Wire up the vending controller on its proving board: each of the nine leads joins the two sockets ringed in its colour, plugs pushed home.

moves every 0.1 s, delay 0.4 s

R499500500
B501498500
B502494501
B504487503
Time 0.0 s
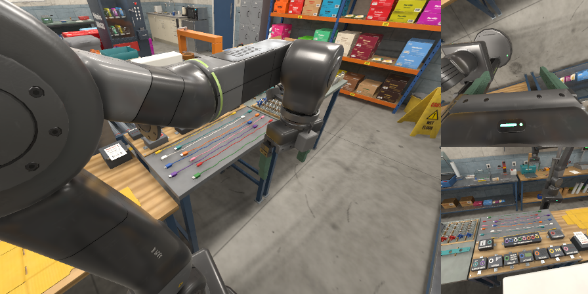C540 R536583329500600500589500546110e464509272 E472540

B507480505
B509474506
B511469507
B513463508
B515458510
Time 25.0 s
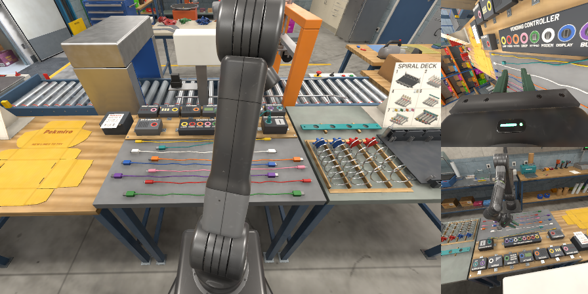C545 R493614412427568504568573505028e508520336 E500545

R473499492513487501500
R474499492513487501500
R474498492513487501500
R474498492513487501500
R473499493513487501500
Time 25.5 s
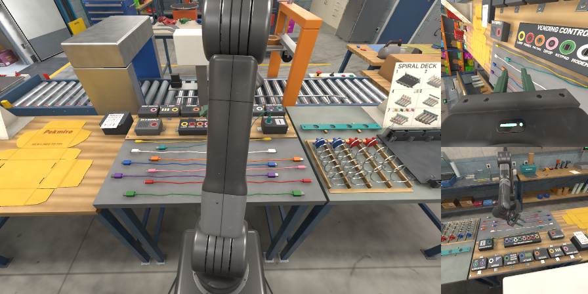C545 R479614408425566503561569540028e503518334 E500545

R473499493513487501500
R474499492514487501500
R474499492514487501500
R474499492513487501500
R474500493513487501500
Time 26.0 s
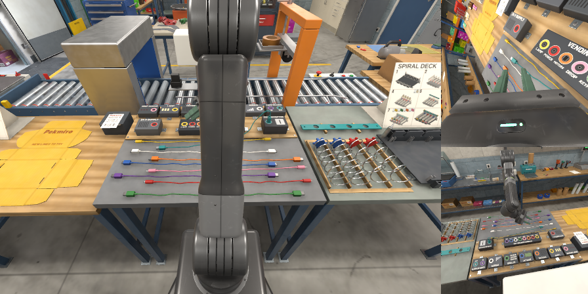C545 R464614405423564500546556569028e498517332 E500545

R474502493513487501500
R475505493513487501500
R477509492513487501500
R479514493513487501500
R482518494513487501500
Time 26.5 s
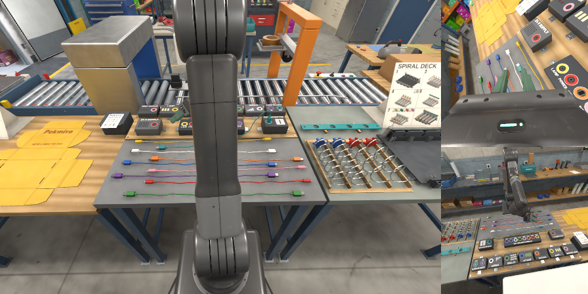C545 R449614401423564497525535590028e492517330 E500545

R485521496513488501500
R490523496511490501500
R494525497508493500500
R497525498505495500500
R499525499503497500500
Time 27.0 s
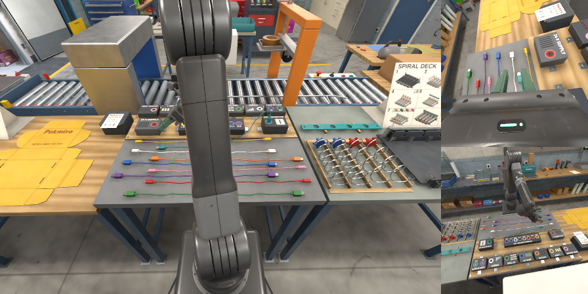C545 R437621398423564493501511599028e487519335 E500545

R500521499
R500514499
R501508499
hold
hold
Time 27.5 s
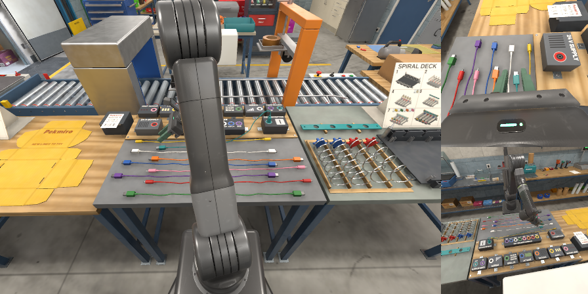C545 R435636398424564492490500599028e484525344 E500545

R500499499
hold
hold
hold
hold
hold
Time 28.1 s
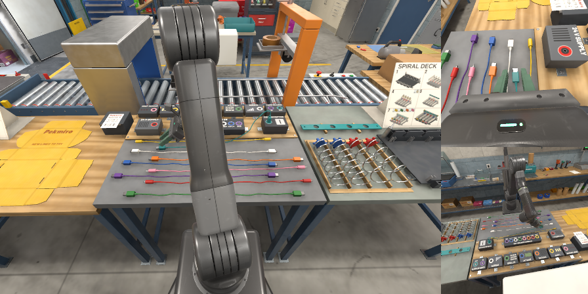C545 R435639398424564492490500599028e484526345 E500545

R502499499
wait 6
R500505500
R500511500
R499515500
R499516499
R499514499
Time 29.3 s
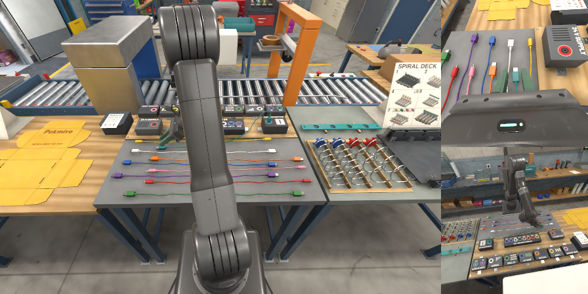C545 R435639398424564492490500599028e484526346 E500545

R500508499
R501503499
hold
R500500499500500500472
hold
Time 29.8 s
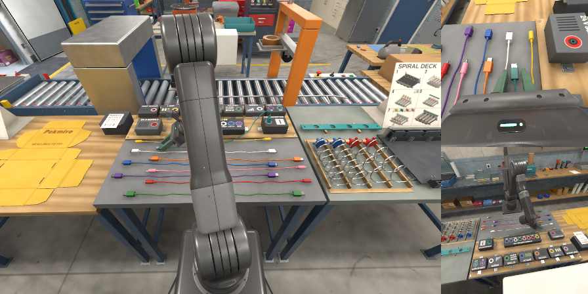C545 R434647398424564492490500599028e483530351 E500545

hold
hold
hold
hold
hold
hold
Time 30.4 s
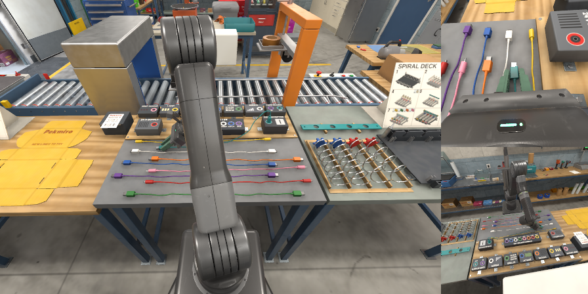C545 R434647398424564492490500599017e483530351 E500545

R501493499
R502485499
R504472499
R506460499500500499500
R508452499500500497500
R510449499501500496500
R516450500501500495500
R525455500500500494500
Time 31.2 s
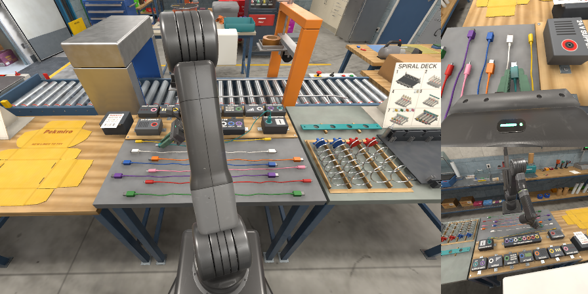C545 R436639398424565492490500599017e485524343 E500545

R536465500500500493500
R546476500500501492500
R552488501501501491500
R555496501501500490500
R556501500500500488500
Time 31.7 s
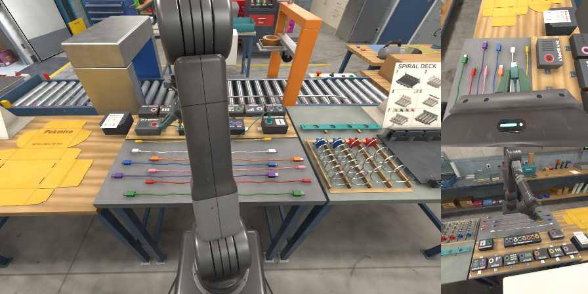C545 R445613398431572493490500600017e491515325 E500545

R556502500501500487500
R557502500501500486500
R558503500501501484500
R557503501501501483500
R557502501501500482500
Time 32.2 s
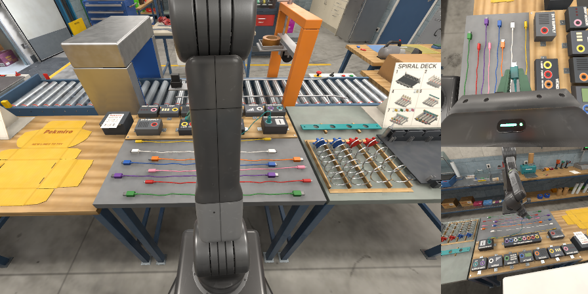C545 R475608398446584494492501600017e497513320 E500545

R558502500501500481500
R559502500501501481500
R559502501502501481500
R559502501502501481500
R558501501501500481500
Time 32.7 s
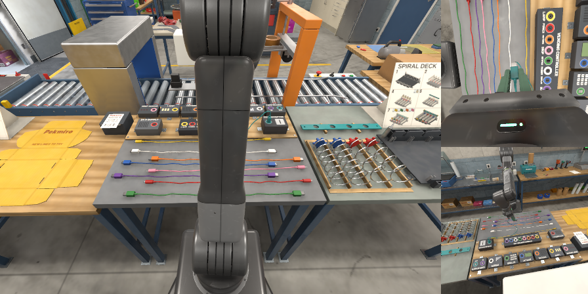C545 R506609399473596496493502600017e501512319 E500545

R558501501501500481500
R558500502501501481500
R557500505501501482500
R554500514501500483500
R549500524501500484500
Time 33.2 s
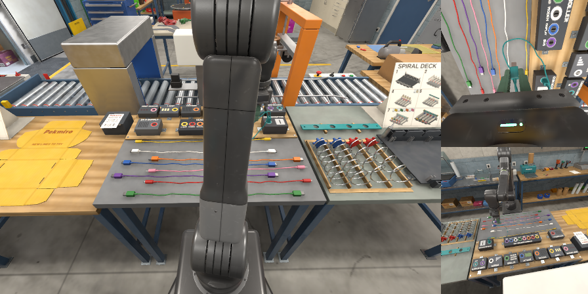C545 R539609399507600498496502600017e504513321 E500545

R537500536501500485500
R526500546501500487500
R515500552501500488500
R508500553501500489500
R504499554501500490500
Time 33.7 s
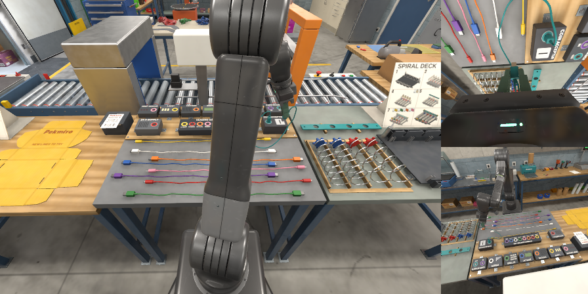C545 R568609407538593499498502600017e510519333 E500545

R504499554501500491500
R504501553501499493500
R503505551501499494500
R503515546501500495500
R503525539501500496500
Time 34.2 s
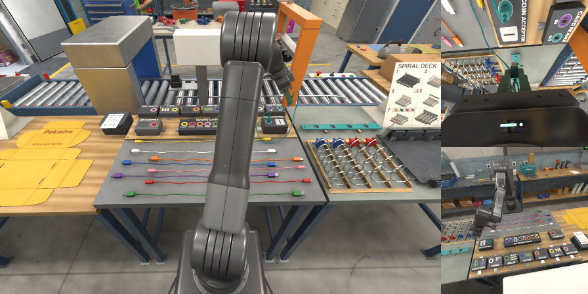C545 R575608435556583499500501600017e512534356 E500545

R502531527501500497500
R500532514
R500528506501499499500
R500522502
R499515499500500500500
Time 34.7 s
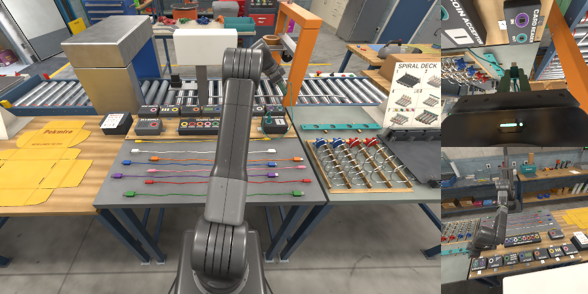C545 R577617460563577500500501600017e513557375 E500545

R499509498
hold
R500500499
hold
hold
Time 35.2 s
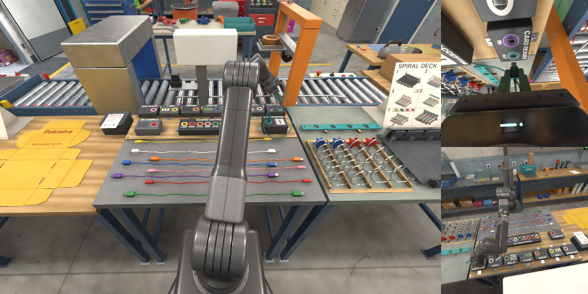C545 R578630463564577500499500600017e513562379 E500545

hold
hold
hold
R498499499
hold
R499498499
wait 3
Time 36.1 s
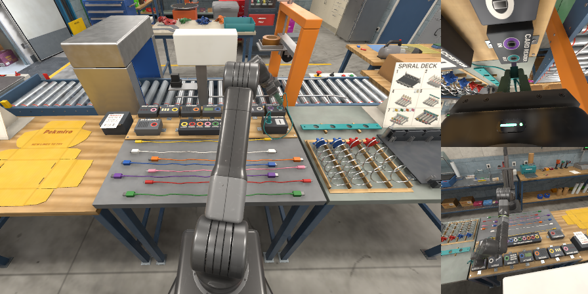C545 R577630463564577500499500600017e513562379 E500545

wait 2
R500503498
R500507498
R501508499
R501508500
R500510499
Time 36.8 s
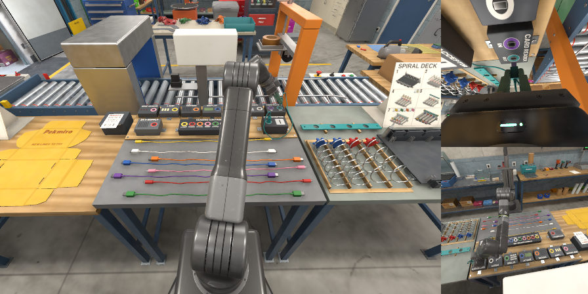C545 R578631463564577500499500600017e513562379 E500545

R500511499
R500513499
R501513499
R501514499
hold
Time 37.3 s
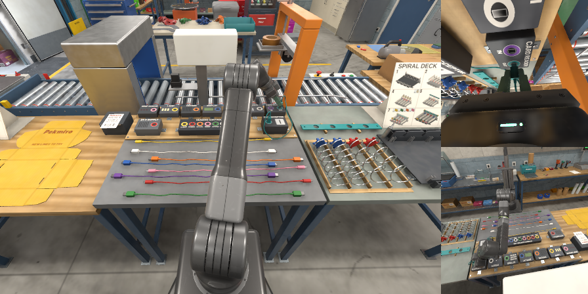C545 R578635463565576501499500600017e514564380 E500545

hold
R500503499500500501500
R500498499500500500500
R500497499
hold
hold
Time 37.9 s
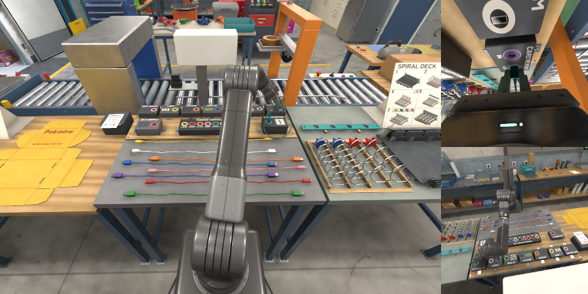C545 R578636464565576501499500600017e514564381 E500545

R500497499500500500511
hold
hold
hold
hold
hold
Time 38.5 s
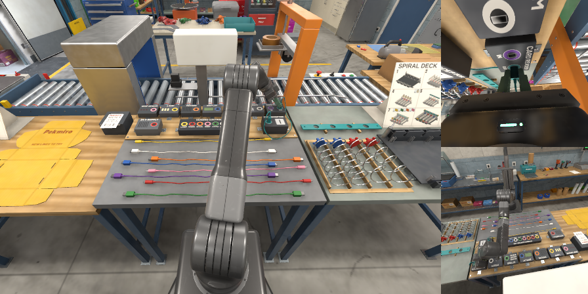C545 R578636463565576500500500600017e514564380 E500545

R498497499
R496491499
R495485499501501500500
R494483498502502500500
R494482498504504500500
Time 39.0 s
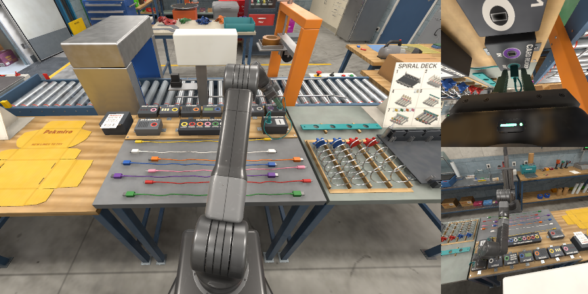C545 R578635463565576500500500600028e513563380 E500545

R494482498507506500500
R493482498510509500512
R493483497512512500500
R492483496513513500500
R492484494513513501500
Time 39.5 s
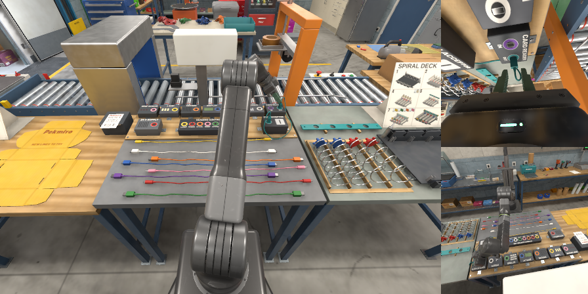C545 R575627463565576501505493600028e512559377 E500545

R492484492513513501500
R492485490513513500500
R491486489513513500500
R491488488514513501500
R491490486514514501500
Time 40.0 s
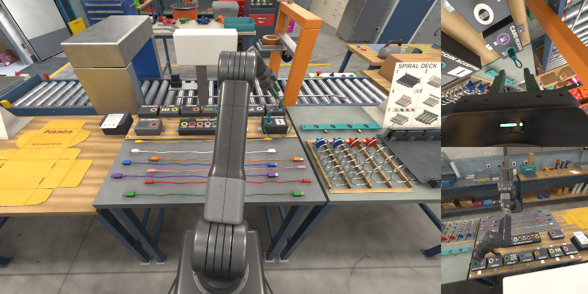C545 R571618461565576504529470591040e509551373 E500545

R491492485513514500500
R491494485513513500500
R491495484513513501500
R492495483513513501500
R492497483513513500500
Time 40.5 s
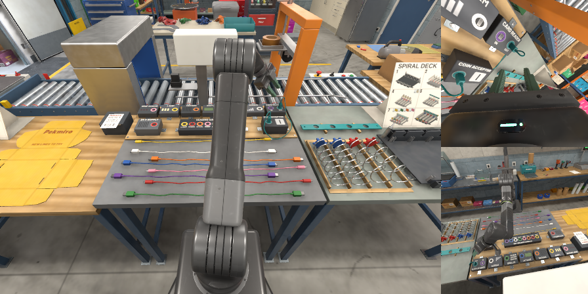C545 R566612454567574507550449570040e506542365 E500545

R492499483513514500500
R493499483514514501500
R493499483514513501500
R492499482513513500500
R492499483513513500500
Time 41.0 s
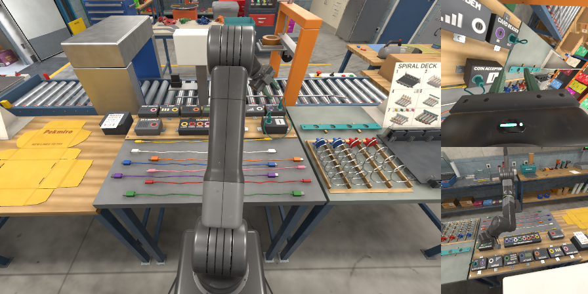C545 R562611446568573508564435540040e504535358 E500545

R493499483513513501500
R493499482513513501500
R493500482514514501500
R493500482514514501500
R493499483513513500500
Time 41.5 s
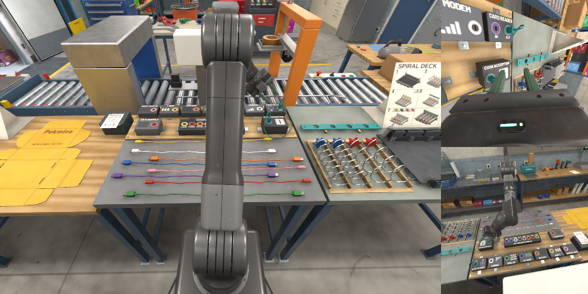C545 R558610437570571510571429505040e502529351 E500545

R492499482513513500500
R493500482513513501500
R493500482513513501500
R493502483513514500500
R493503483514514500500
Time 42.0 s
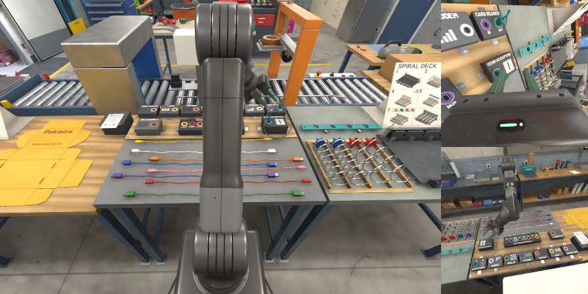C545 R554611428572569510568433469040e499524344 E500545

R493504483514513501500
R493505483513513501500
R494507484513513501500
R494509485513513500500
R495511486514514500500
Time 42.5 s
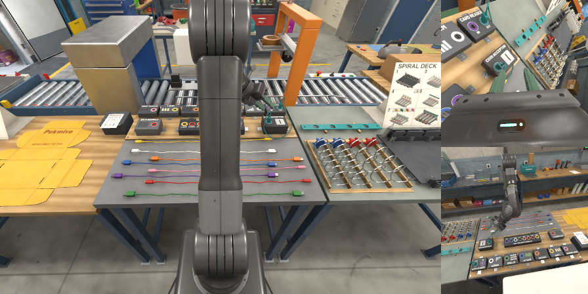C545 R550612418574567509556446437040e498521339 E500545

R495513488514514501500
R496514490513513501500
R497515491513513500500
R498516493514513500500
R498517495513513501500
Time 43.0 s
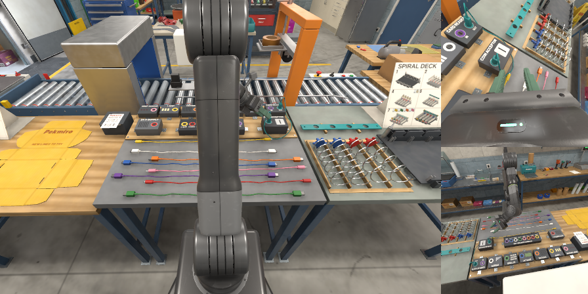C545 R546618411576565507537466413040e496521339 E500545

R499517496513513501500
R499518497511511501500
R499518498509508500500
R500517498506506500500
R500518499503503500500
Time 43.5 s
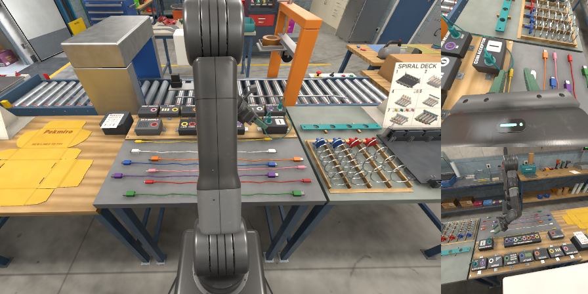C545 R545627408577564504513490401040e495524344 E500545

R500516499502501500500
R500513499
R500507499
R500503499
hold
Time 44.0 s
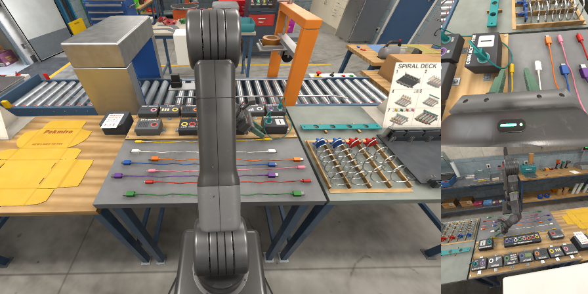C545 R545637408577564503504500400040e495528350 E500545

hold
hold
hold
hold
R501499499
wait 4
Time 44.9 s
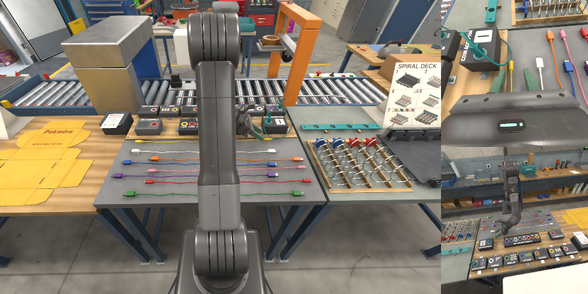C545 R545639408577564503504500400040e495529352 E500545

R500500500
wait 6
R505502499500501500500
R510506499500502500500
R514511499500502500500
R516513499
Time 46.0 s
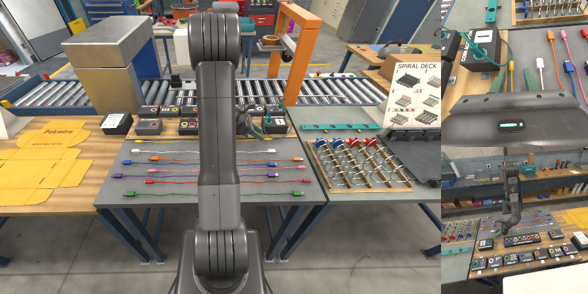C545 R545640408577564503504500400040e495529352 E500545

R513510499500501500500
R507506499
R502502500
R501501499
R501501496
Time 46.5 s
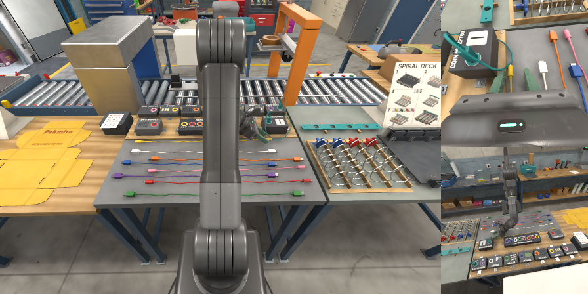C545 R552645408577564500501500400040e499533356 E500545

R501501493
R501501490
R501501488499500500483
R500501491
R500502495
